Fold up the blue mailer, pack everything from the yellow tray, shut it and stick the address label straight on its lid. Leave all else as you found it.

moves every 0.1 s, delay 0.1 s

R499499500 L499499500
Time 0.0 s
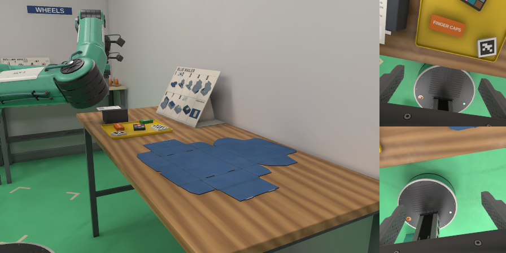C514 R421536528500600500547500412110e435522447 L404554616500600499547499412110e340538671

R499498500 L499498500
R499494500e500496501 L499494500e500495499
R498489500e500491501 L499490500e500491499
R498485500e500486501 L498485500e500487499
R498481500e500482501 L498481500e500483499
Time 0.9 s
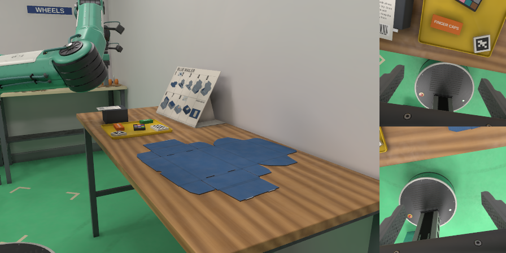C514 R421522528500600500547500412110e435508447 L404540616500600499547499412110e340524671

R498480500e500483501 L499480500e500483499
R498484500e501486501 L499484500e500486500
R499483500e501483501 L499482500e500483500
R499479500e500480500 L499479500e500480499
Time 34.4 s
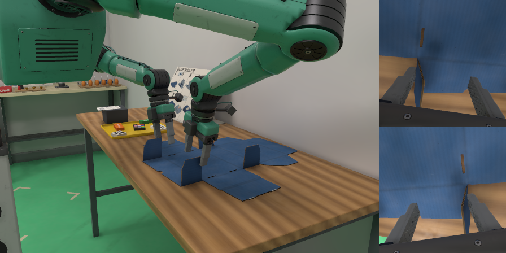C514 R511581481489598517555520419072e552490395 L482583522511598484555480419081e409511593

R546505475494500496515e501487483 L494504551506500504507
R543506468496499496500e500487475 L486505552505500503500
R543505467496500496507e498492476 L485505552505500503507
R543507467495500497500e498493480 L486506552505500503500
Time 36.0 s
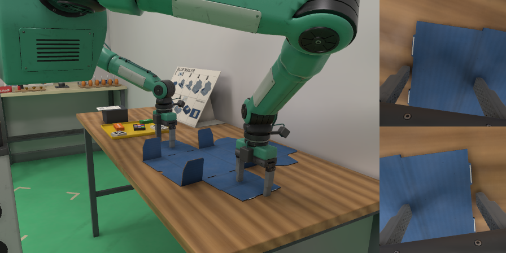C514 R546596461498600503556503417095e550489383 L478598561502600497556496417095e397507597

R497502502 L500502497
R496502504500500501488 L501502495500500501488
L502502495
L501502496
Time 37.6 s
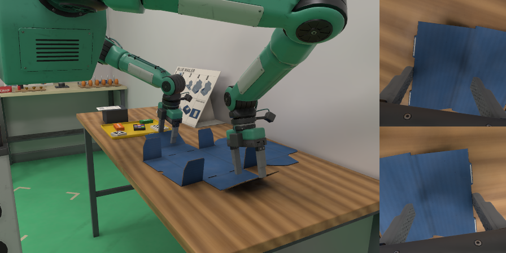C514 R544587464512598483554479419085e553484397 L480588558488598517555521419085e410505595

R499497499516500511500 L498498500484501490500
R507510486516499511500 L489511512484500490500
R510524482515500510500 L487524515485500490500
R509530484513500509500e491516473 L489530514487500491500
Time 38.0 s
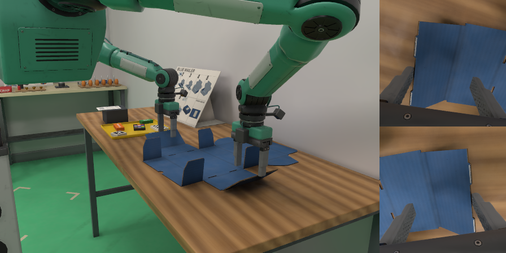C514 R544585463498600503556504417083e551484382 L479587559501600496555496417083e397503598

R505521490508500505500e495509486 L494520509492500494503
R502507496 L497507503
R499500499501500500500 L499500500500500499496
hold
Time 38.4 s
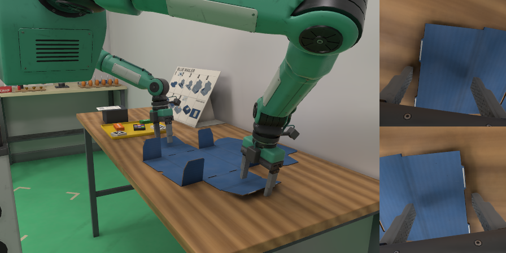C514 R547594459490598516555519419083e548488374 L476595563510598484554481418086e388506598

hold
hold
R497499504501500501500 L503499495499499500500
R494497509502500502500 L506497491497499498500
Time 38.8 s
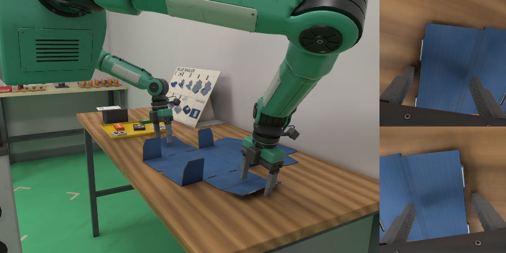C514 R547594459489598516555519419083e548489374 L476595563510598484554481418082e388506598

R494488508507500505500 L505488491493500495500
R495479505513500508500 L503479493488500492500e485490504
R494474506515500509500 L503474491486500490500e483491503
R494474508513500509500 L505473490486500490500
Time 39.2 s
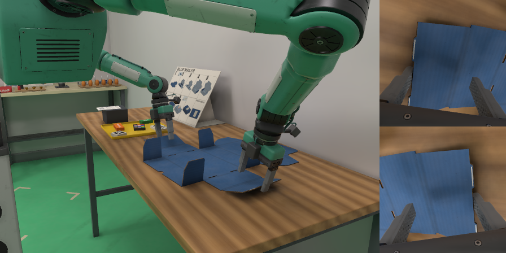C514 R545589462482595526553531421084e547488369 L478591560517595474553469421083e385504599

R493477511508500506500 L507477489491500494500
R491481514503500502500 L509481487498500498500
R488486517495500497500 L511487483505501503500
R487491518489500493500e513489533 L512492481510500507500
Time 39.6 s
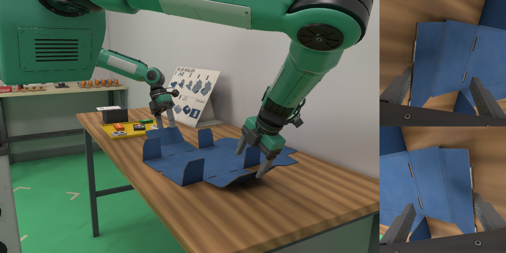C514 R542580466475589537550545426083e546487365 L481581556525589463550455426082e382502599

R487498518487500490500e514490543 L512498482514500509500
R490504515486500490472e512494547 L510503485515500510472
R496508505488500491500e508496535 L504507494513500508500
R503510495491500493460 L497510504510500506460
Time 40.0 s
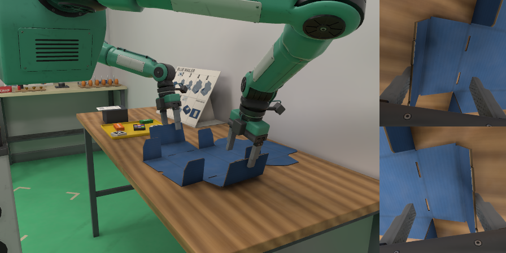C514 R537578474486597520554524419080e551483381 L486580549513597480554476419083e397503598

R505511490492500495470 L492511509508500505466
R505511489492500495460 L492511509508500505460
R506511489492500494500 L493511510508500505473e511499498
R506511490493500495500 L493510509507500505500
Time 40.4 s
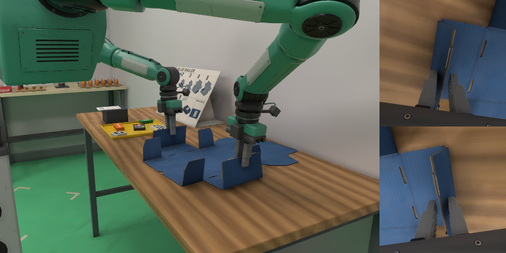C514 R539583471495600507556509417010e552483387 L484584551505600493555492417009e402504597

R502510496496499498500 L497509503504500503500
R499508500 L500508500
R499501501 L500500499
R498492503 L501492497
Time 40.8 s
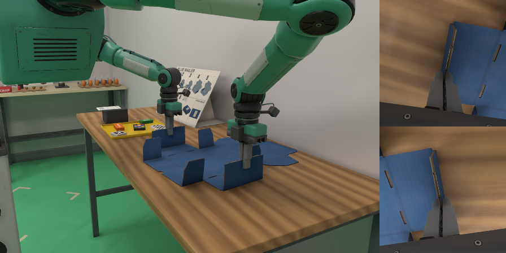C514 R541584468501600499556499417002e552482390 L482585554499600501556501417002e405503597

R496484505 L503484494
R492478508 L505478491
R490478511 L506478487
R489481513 L508481485
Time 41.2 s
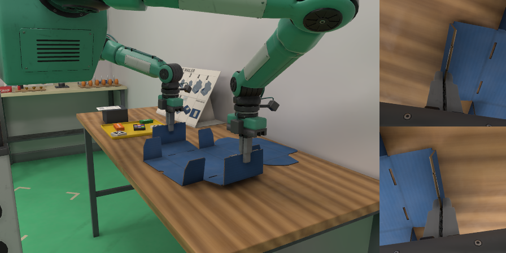C514 R540577470502600497556497417002e553478391 L483578553498600503556504417002e407500598

R488484516e501495508 L511484483
R486487518504499503500e501495511 L512487481
R486490519 L512489481
R486492519 L513492480
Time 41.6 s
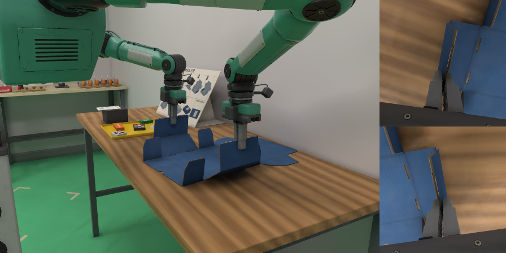C514 R537570474502600497556496417004e553475395 L486572548497600503556504417004e411499597

R486495518 L513495480
R487498517 L512498481e511502496
R491502512 L508502487
R495506505 L503505494
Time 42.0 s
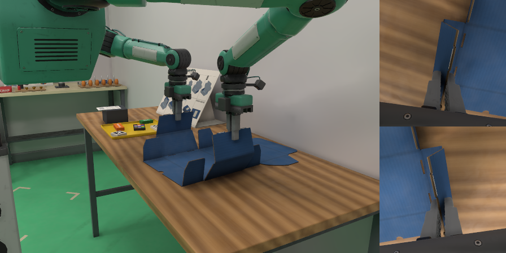C514 R533566480502600497556496417007e554474401 L490567542497600503556504417007e418498595

R503511494 L496510506
R509516484 L489515515
R511518482 L487518517
R510519483 L489518516
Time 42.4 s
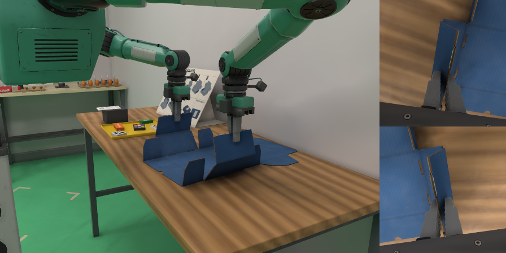C514 R535568477501600498556497417008e553475397 L488569545498600502556503417007e414499596

R507518487e499506486 L491518512
R504517491 L494517508e488504502
R500511497 L498511502
R498505500
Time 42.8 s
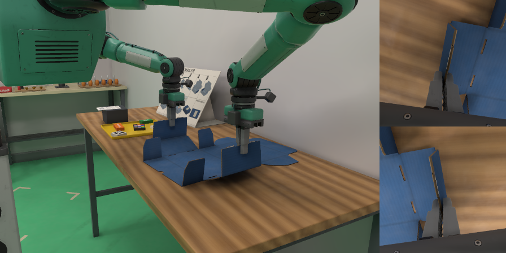C514 R540575470502600498556497417003e553477391 L484577552498600503556503417002e407500598

L502502496
hold
R496501503503500502540 L502502496496500498540
R496501503503500502540 L502502496496500498540
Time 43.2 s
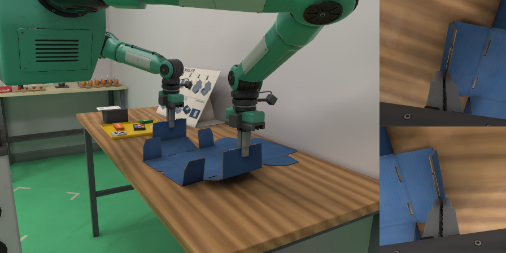C514 R540576470502600498556497417002e553477391 L483577552498600503556504417002e407500598

R497502503503499502540 L501501496497500498540
R499500500502499501540 L499500499499500499540
R499499499501500500538 L499499499499500499540
hold
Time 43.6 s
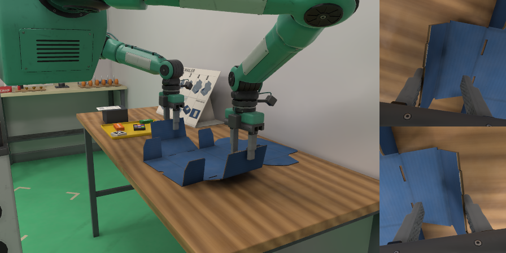C514 R539576471500600500556500417078e553478390 L484578551499600500556501417075e406500598

hold
hold
R499496499 L500497500
R497480498 L501483501
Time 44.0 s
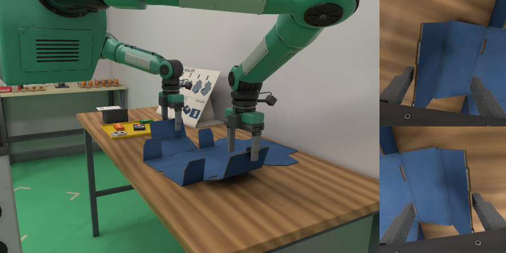C514 R539576471500600500556500417084e553478390 L484577551500600499556500417084e406500598

R494465496500500499494 L504469502500500500494
R486467495503500495500 L512468503499500503500
R479479496507500490491 L522475503497500506486
R475491496509500487500 L533487503494500509500
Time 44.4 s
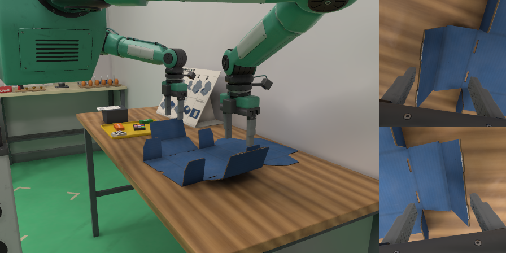C514 R535564470506600504556500417072e553473386 L488566552497600498556500417067e408496599

R473499497510500485493 L541496503493500511489e546499484
R471501497511500484500 L543502503492500512500
R471501497511500484493 L543504503492500512495
R470501497511500484500e501522514 L539512505492500512500
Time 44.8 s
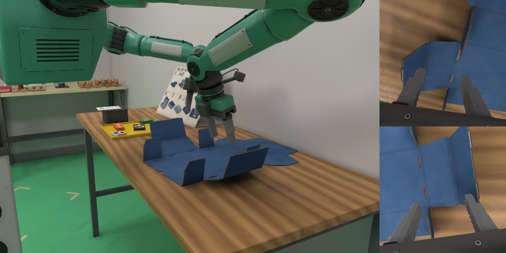C514 R523563468528594518556500417058e552476385 L506565554480597487556500417048e426496592

R471501497511500485495 L535518507492500512500
R476502498510500487500 L528520507493500511500
R480503498508500488500 L523519506494500509500
R483504498507500489497 L519517505495500507500
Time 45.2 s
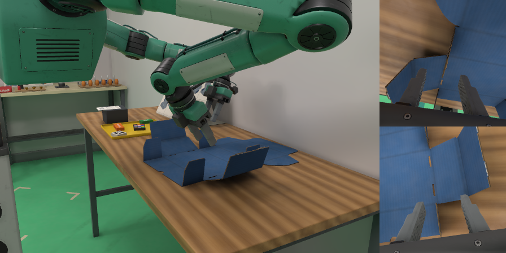C514 R512565467547583532556500417052e552488391 L521572557463590475556500417048e447500577

R482508497508500488500 L511511503497500504503
R481513495510500485500e485549507 L502504501500500502500
R481516495511500484500e478558496 L498500501501500500495
R482519494511500484500e474556489
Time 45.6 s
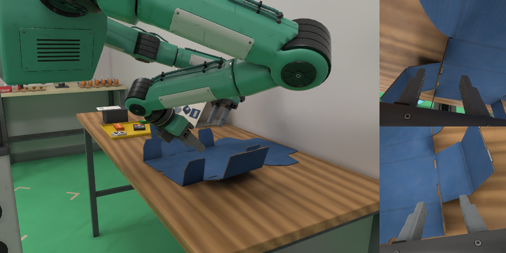C514 R505570465563564543556500417049e545511396 L525576558458586471556500417046e458502564

R483521493511500483500e471553486
R484521493511500483497e469548484
R484521494511500484507e468542483
R484519494511499485500e469536483
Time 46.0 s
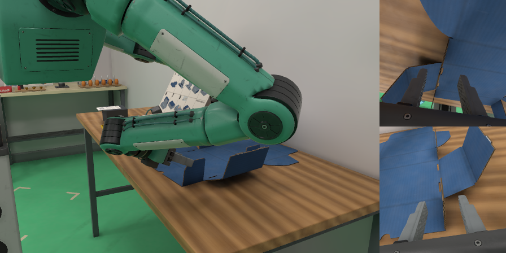C514 R499578463575543550555500417046e535528392 L525576558458586472556500417046e458502565

R489512496507499490500e480521489
R496504498
R500499500501500499500
hold
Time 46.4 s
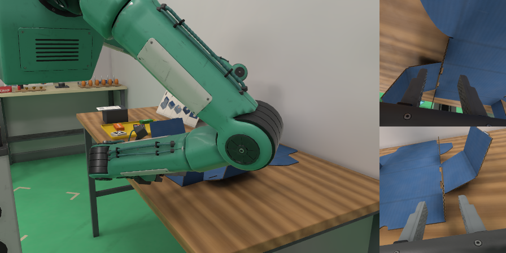C514 R495583462579529554556500417046e526538387 L525576558458586472556500417046e458502564

hold
hold
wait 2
L498499500
L497499500
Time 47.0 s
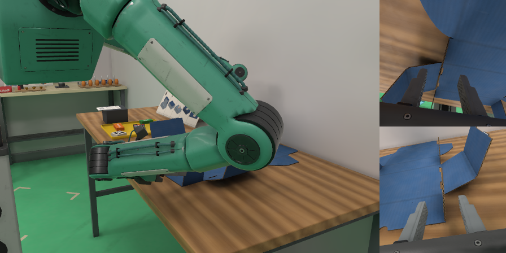C514 R496583462579529554556500417046e526538387 L525576558458586472556500417046e458502564

hold
hold
hold
R507502505500500500497e500499493 L496506496500500500497
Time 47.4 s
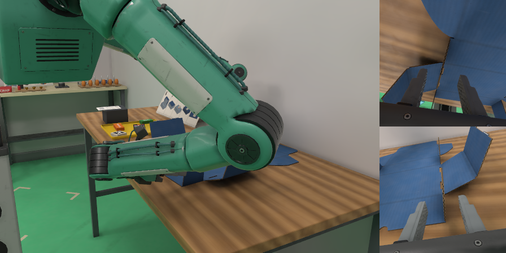C514 R496583462579529554556500417046e526538387 L525576558458586472556500417046e458502565

R515505509500500500504e499498486 L492514494500500500504
R518507510e498498484 L490517494
R516505511500499500480e498499486 L491515494500500500480
R509503508e496501490 L495510495
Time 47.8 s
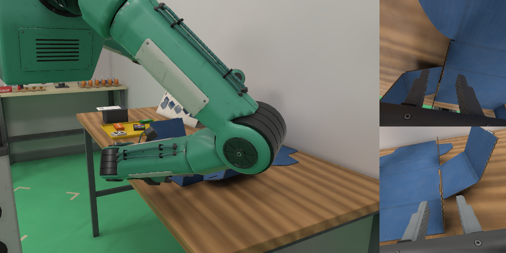C514 R503585466579529554556500417021e525538381 L522583556458586472556500417020e456506565

R500500504500499500479e495503494 L499503497500500500480
R497499503 L500498497
R496500502 L500499498
R497500502
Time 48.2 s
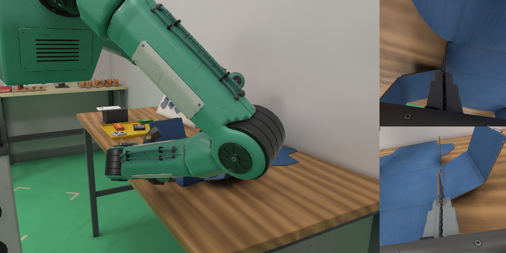C514 R503586468579529554556500417002e523539380 L522584554458586471556500417002e456507565

hold
R498500501500500500500
hold
hold
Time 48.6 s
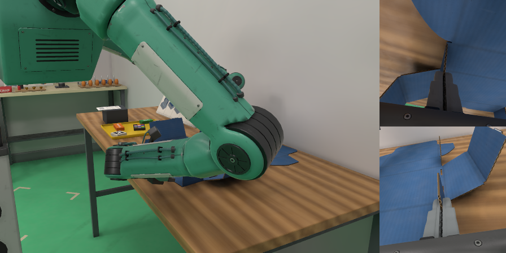C514 R503586468579529554556500417002e523539380 L522584554458586472556500417002e457507564

R502497502495499507500
R505494504491500514500 L498498499501500498500
R506493505489500516500 L495496498505500493500
R506493505489500516500e516482500 L492493496509500487500e471492534
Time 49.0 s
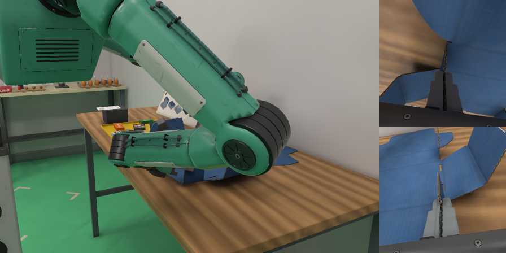C514 R504584469574544550556500417002e525537379 L522584554460588474556501417002e456507565

R506494505489500516500e517481502 L490492495510500484500
R507494505489500516500e516481502 L489493494510500484500
R508495506489500516500e515481502 L489494494510500484500
R508496506489500516500e514482504 L489495493510500484500
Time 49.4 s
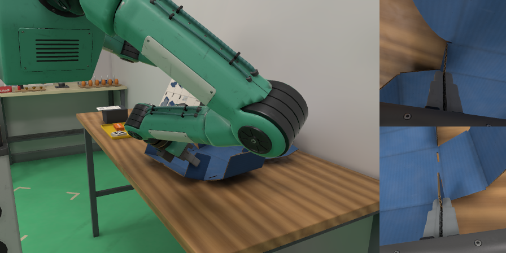C514 R507582471561568541556500417002e532529379 L518581552482598488556501417002e442503580

R508496506489500516500e514482505 L489496493511501484500
R508497506490500516500e513482506 L489497493511501484500
R509498506490501516500 L488498493510501484500
R509499506490501516500 L488499492510501484500
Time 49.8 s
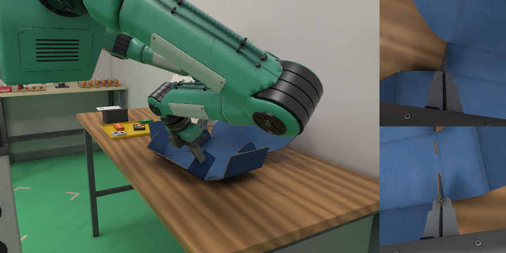C514 R511580474538588526557500418002e539520382 L514578549510599507557500418002e429500589

R509500506489500515500 L488501492510501485500
R509500507489500516500 L488502492510501485500
R509501507489501516500 L488504492510501485500
R509502506490501516500 L488505493510501485500
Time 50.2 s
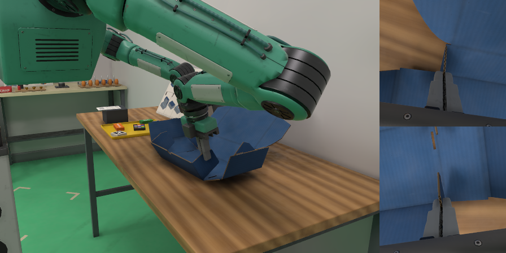C514 R515580476516598510557500418002e542515386 L509578546534591523557500418002e422503592

R509503506490500515500e506493515 L488507493510501486500
R509503506490500515500 L489508493510500487500e493516496
R509504506489500516500 L489510493510500486500e494517494
R508505506489501516500 L490511494510501487500
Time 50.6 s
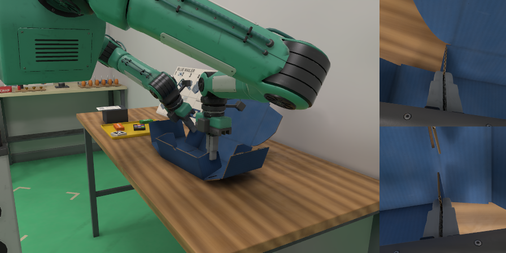C514 R519582479492600494557500418002e544513393 L505578542555575537557500418002e418510590

R507506505489501516500 L490513494510501487500
R506505505490500515500 L491513495510501487500
R504503503494500509500 L491514495510500487500e496521490
L493514496509500488500e499519489
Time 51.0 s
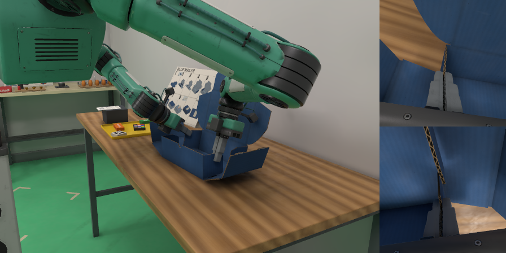C514 R522584481472594481557500418002e543514401 L501581540571552548556499417002e414519587

L496512498505500493500
hold
hold
hold
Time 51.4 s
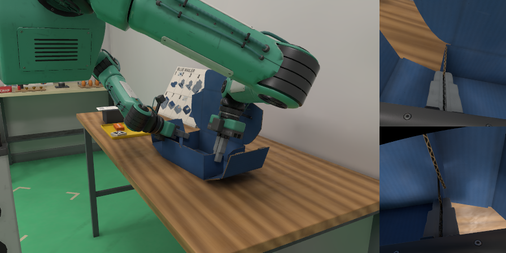C514 R522584481473594481556500417002e543514401 L500582539575544550556499417002e414523585

hold
hold
hold
R501500500
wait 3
R499499499500500501524
